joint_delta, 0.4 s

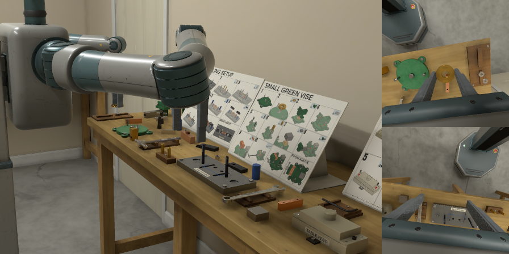R joints 96 77 -81 139 -78 99 -117, 375 -369 189, 0 0 -100, 0 100 0, 128. L joints 86 76 -87 117 -92 90 -141, 481 456 101, 0 1 -100, 3 100 1, 55. Torso joints 707. Base. Camera -248 -1452 535, 49 83 -26, 87 -50 2

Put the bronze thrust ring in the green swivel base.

R506500502499506503500500 L510376481559494493697490 T496 B500500500
